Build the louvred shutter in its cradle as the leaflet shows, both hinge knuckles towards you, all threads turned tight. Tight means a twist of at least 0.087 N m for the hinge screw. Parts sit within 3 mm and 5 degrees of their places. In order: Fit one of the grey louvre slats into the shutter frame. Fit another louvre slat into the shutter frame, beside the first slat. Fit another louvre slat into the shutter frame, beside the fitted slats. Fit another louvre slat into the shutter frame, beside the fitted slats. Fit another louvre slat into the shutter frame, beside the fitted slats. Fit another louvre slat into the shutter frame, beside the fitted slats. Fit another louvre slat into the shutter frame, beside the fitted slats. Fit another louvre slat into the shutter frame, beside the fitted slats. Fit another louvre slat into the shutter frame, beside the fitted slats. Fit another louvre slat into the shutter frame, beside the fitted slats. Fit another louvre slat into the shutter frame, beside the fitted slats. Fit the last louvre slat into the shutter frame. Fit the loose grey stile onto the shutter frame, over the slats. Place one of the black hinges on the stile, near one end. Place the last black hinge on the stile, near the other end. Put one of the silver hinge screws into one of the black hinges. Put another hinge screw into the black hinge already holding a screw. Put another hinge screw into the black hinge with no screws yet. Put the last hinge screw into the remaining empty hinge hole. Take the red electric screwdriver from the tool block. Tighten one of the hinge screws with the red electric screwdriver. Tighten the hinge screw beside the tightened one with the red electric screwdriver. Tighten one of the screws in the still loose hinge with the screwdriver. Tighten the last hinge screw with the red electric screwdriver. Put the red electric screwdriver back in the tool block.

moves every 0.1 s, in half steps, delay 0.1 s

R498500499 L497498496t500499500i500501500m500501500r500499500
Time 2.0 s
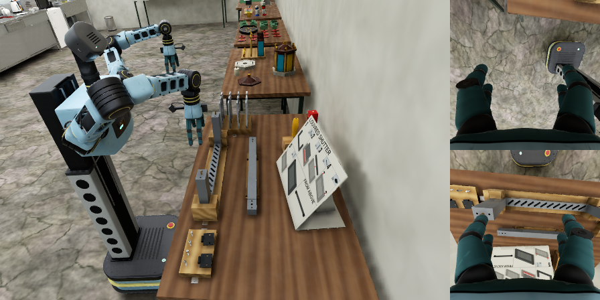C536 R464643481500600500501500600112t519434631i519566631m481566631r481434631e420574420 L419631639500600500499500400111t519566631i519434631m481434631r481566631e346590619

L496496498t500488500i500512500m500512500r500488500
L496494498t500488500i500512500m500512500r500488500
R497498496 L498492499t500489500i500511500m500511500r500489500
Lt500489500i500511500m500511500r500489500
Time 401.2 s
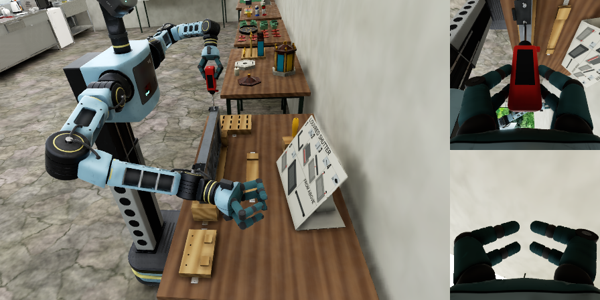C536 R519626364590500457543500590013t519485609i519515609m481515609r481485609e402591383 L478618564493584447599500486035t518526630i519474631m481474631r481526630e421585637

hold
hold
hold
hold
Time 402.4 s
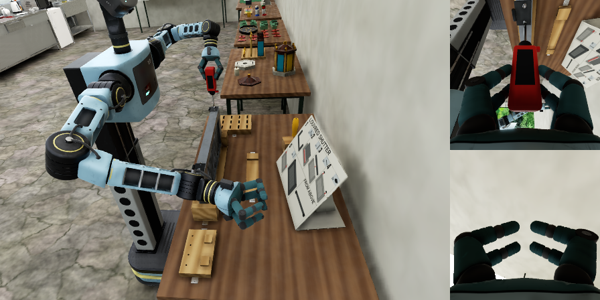C536 R519626364590500457543500590013t519485609i519515609m481515609r481485609e402591383 L478619564493584447599500486035t518526630i519474631m481474631r481526630e421585637

hold
hold
hold
L497506501
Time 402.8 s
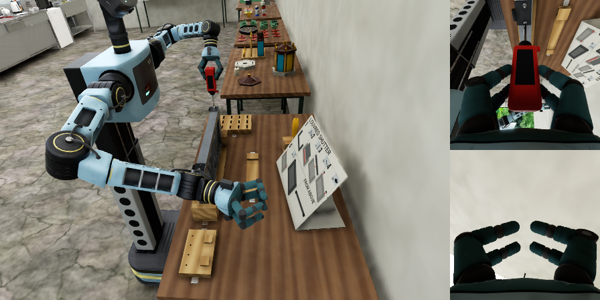C536 R519626364590500457543500590013t519485609i519515609m481515609r481485609e402591383 L478619564493584447599500487035t518526630i519474631m481474631r481526630e421585637

hold
hold
hold
hold
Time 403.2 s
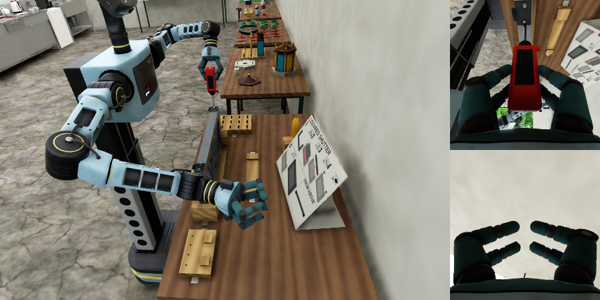C536 R519626364590500457543500590013t519485609i519515609m481515609r481485609e402591383 L478619564493584447599500488035t518525630i519474631m481475630r481526630e420585637

hold
hold
hold
L497502501
L498498499500502500500
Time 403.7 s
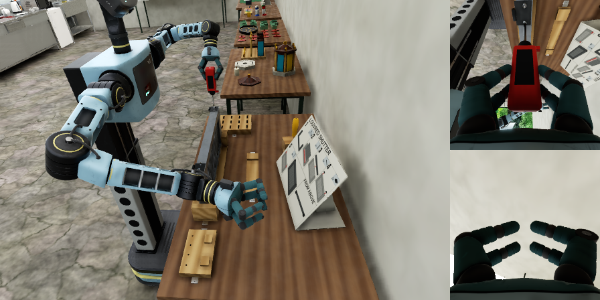C536 R519626364590500457543500590013t519485609i519515609m481515609r481485609e402591383 L478619564494584447599500488035t518525630i519474631m481475630r481526630e420585637

L498496499500490500500
L496496500500478500500
L495488502501478498500
L496478500501486498500
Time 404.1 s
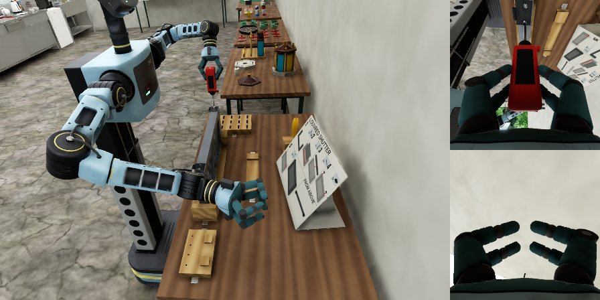C536 R520626364590500457543500590013t519485609i519515609m481515609r481485609e402591383 L478619563497584447600500496035t518526630i519474630m481474630r481526630e419585637

L496456498
L498440490500504500500
L502442463500508500500
L504460427500512500500
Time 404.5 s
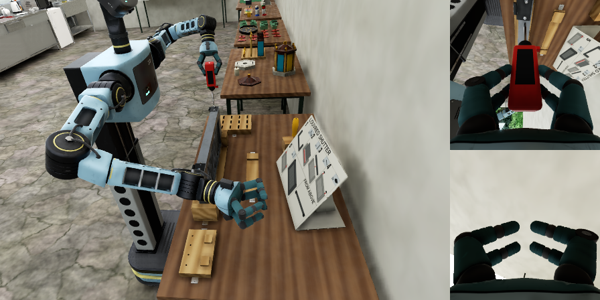C536 R520626364590500457543500590013t519485609i519515609m481515609r481485609e402591383 L478611563499585447600500499035t518526630i519474630m481474630r481526630e419585637

L507480393500512500500
L506490372498514499500e619476464
L502496361498512499500e625472452
L499498360498512499500e625470438
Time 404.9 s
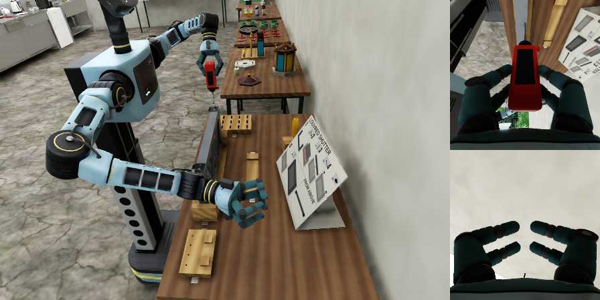C536 R520626364590500457543500590013t519485609i519515609m481515609r481485609e402591383 L479608545495585447600500491035t518526631i519474630m481474630r481526630e435582634

L493498359e620468427
L485498360498504499500e611468416
L479498359e602466407
L476498360e594466397
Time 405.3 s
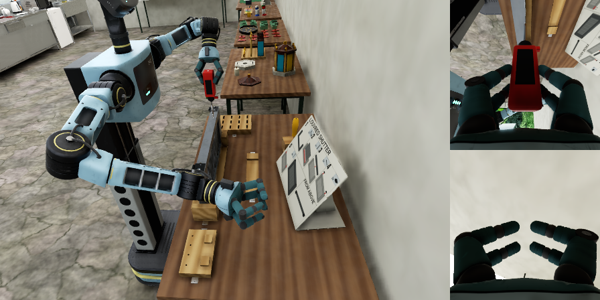C536 R520626364590500457543500590013t519485609i519515609m481515609r481485609e402591383 L478608520493585448599500486035t518526631i519474630m481474630r481526630e456577622

L474498361e583464387
L473498363
L473498363
L473498363e550472369
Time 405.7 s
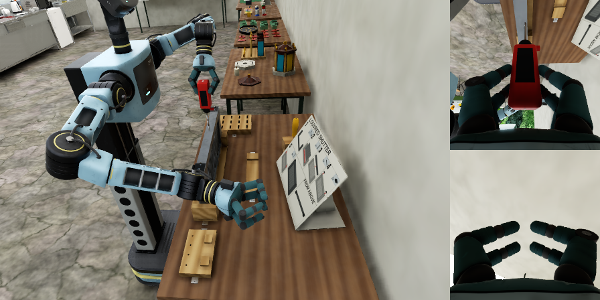C536 R520626364590500457543500590013t519485609i519515609m481515609r481485609e402591383 L474608496493585448599500486035t518526631i519474630m481475630r481526630e472570603

L473498363e536472364
L475496364e524476363
L476498366e512482364
L477500373e503488370
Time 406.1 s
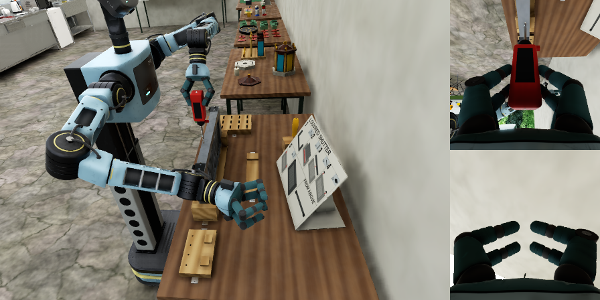C536 R520626363590500457543500590013t519485609i519515609m481515609r481485609e402591383 L470608469493585448599500486035t518526631i519474630m481475630r481526630e480565574

L482512403
L487522438
L493522472
hold
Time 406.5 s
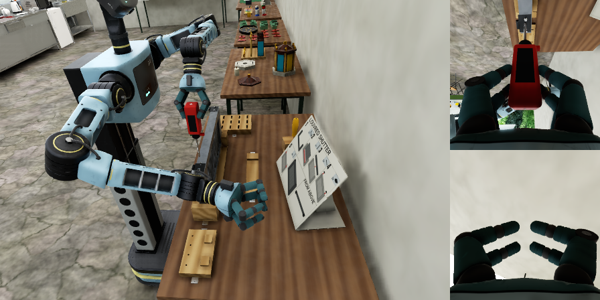C536 R520626363590500457543500590013t519485609i519515609m481515609r481485609e402591383 L467611455493585448599500486035t518526631i519474630m481475630r481526630e479565561

hold
hold
hold
L498502504
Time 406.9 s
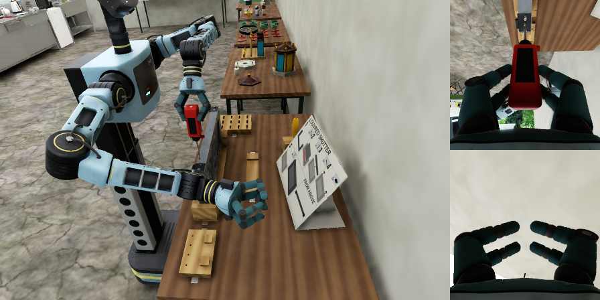C536 R520626364590500457543500590013t519485609i519515609m481515609r481485609e402591383 L467612455493585448599499487035t518526631i519474630m481475630r481526630e479565560

L500508504502500501500
L499512506
L500510504
L498506504
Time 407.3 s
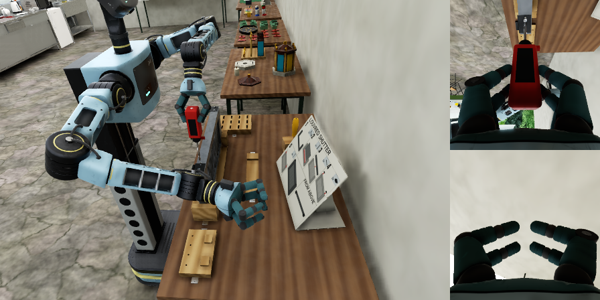C536 R520626364590500457543500590013t519485609i519515609m481515609r481485609e402591383 L468614455493585448599500486035t518526631i519474630m481475630r481526630e480566560

hold
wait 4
L497498505
hold
hold
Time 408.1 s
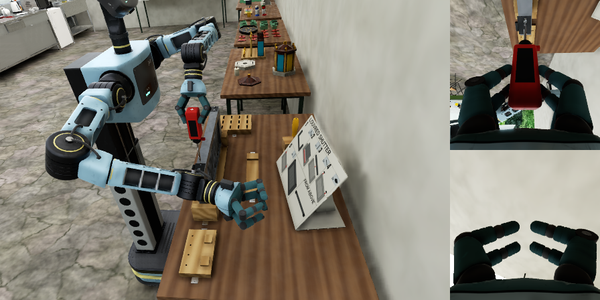C536 R520626364590500457543500590013t519485609i519515609m481515609r481485609e402591383 L468614455493585448599500487035t518526631i519474630m481475630r481526630e480567560

L497496505
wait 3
L497502501
L497504501
L497508501
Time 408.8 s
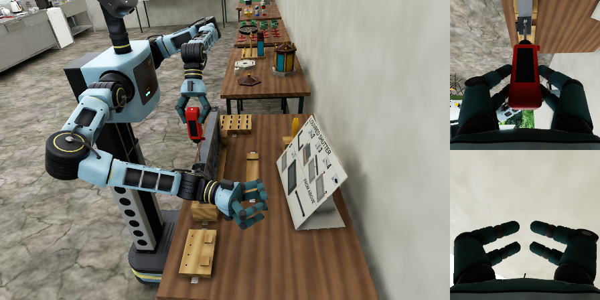C536 R520626364590500457543500590013t519485609i519515609m481515609r481485609e402591383 L468614455493585448599500486035t518526631i519474630m481475630r481526630e480567561

L498508504
L498510504
L498508504
L496506503
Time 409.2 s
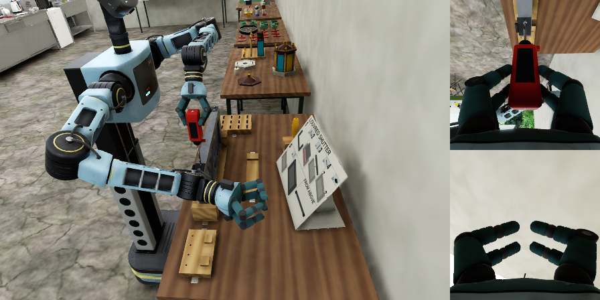C536 R520626364590500457543500590013t519485609i519515609m481515609r481485609e402591383 L468616455493585448599500487035t518526631i519474630m481475630r481526630e480568560

L496506503
hold
L499508502
hold
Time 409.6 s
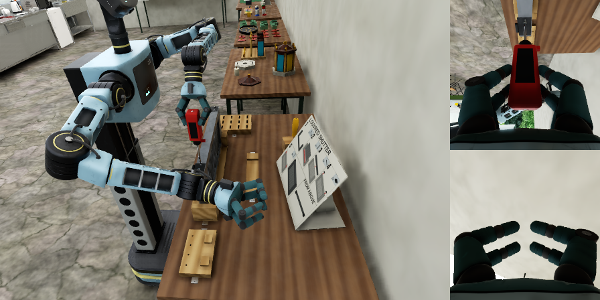C536 R519626364590500457543500590013t519485609i519515609m481515609r481485609e402591383 L468616455493585448599500487035t518526631i519474630m481475630r481526630e480568560

L498508504
hold
L496508503
hold
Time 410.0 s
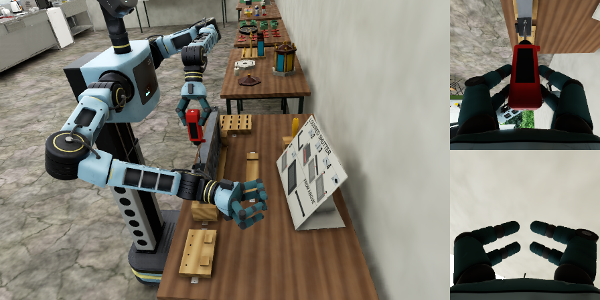C536 R519626364590500457543500590013t519485609i519515609m481515609r481485609e402591383 L468616456493585448599500487035t518526631i519474630m481475630r481526630e480568560

L497508501
hold
L499510502
hold
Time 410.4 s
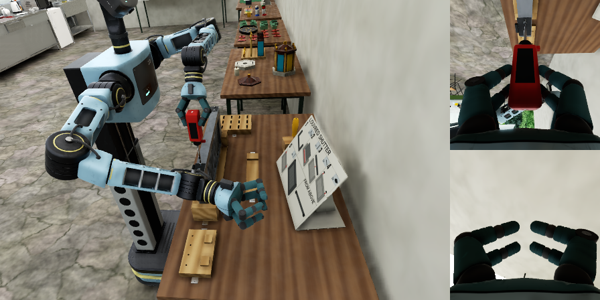C536 R519626364590500457543500590013t519485609i519515609m481515609r481485609e402591383 L468617455493585448599500487035t518526631i519474630m481475630r481526630e480568560

hold
hold
L496510503t501479493i500532486m500532486r500466485
hold
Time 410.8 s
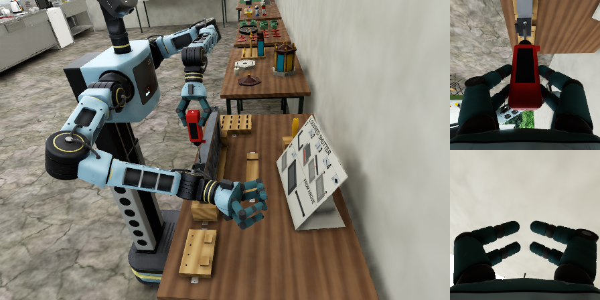C536 R519626364590500457543500590013t519485609i519515609m481515609r481485609e402591383 L468617455493585448599500487035t518526631i519474630m481475630r481526630e480568560

L496510503
hold
L499510502
hold
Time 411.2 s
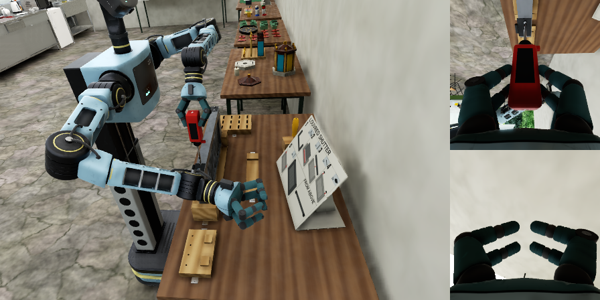C536 R519626364590500457543500590013t519485609i519515609m481515609r481485609e402591383 L468617455493585448599500487035t519526631i519474630m481475630r481526630e480568560

L499510502
hold
L496510503
L496510503
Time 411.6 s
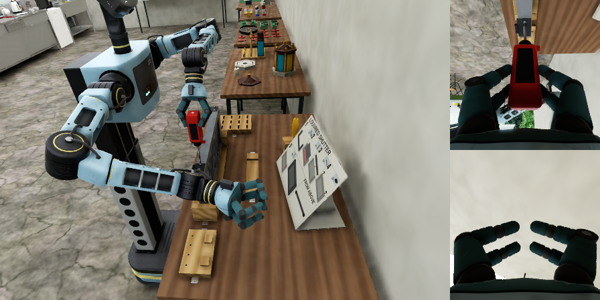C536 R519626364590500457543500590013t519485609i519515609m481515609r481485609e402591383 L468618455493585448599500487035t519526631i519474630m481475630r481526630e480569560

L496510503
hold
L499510502
L499510502
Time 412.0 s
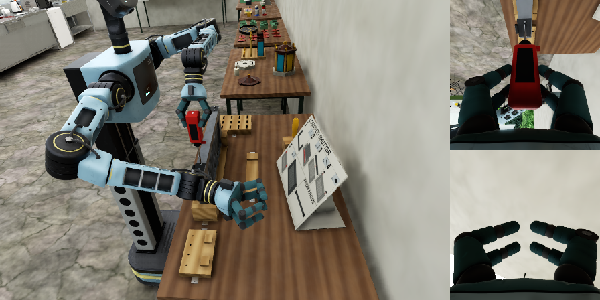C536 R519626364590500457543500590013t519485609i519515609m481515609r481485609e402591383 L468618455493585448599500487035t519526630i519474630m481475630r481526630e480569560

hold
hold
hold
hold
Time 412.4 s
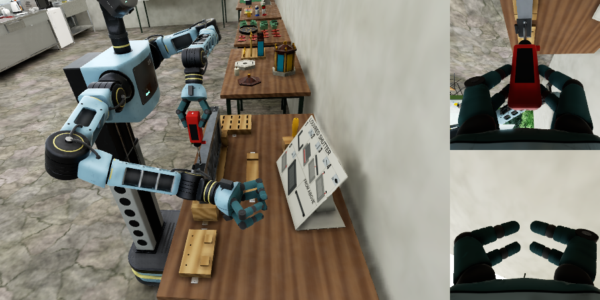C536 R519626364590500457543500590013t519485609i519515609m481515609r481485609e402591383 L468618455493585448599500487035t519525630i519474630m481475630r481526630e480569560

hold
hold
hold
hold
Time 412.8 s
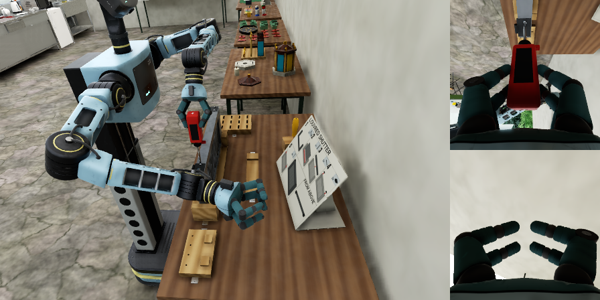C536 R520626364590500457543500590013t519485609i519515609m481515609r481485609e402591383 L468618455494585448599500488035t519524630i519472631m481475630r481526630e480569560

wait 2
L498504504
L499500502501502498500
L499500502501490498500e495484496
L498498504501478498500t499482494i500535486
L496492503500478500500
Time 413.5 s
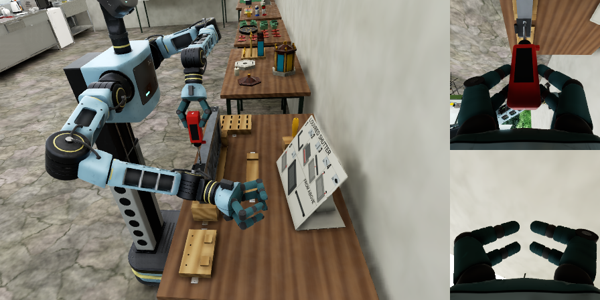C536 R520626364590500457543500590013t519485609i519515609m481515609r481485609e402591383 L468618455496585448600500492035t519525630i519473631m481474630r481526630e480568560

L496482503500486500500
L497464501500500500500
L497452496501512498500
L495454478501522498500
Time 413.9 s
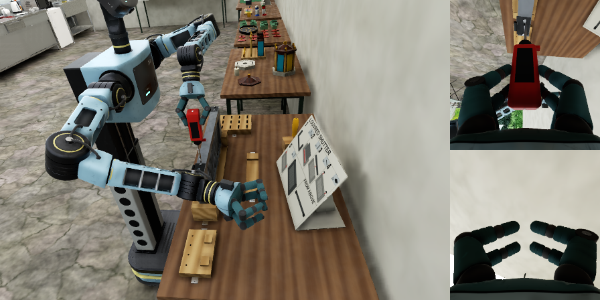C536 R520626363590500457543500590013t519485609i519515609m481515609r481485609e402591383 L468615455499585448600500499035t518525630i519474631m481474630r481526630e479564560

L494468457500524500500
L495488451500522500500e493514446
L496502458500516500500
L496504476
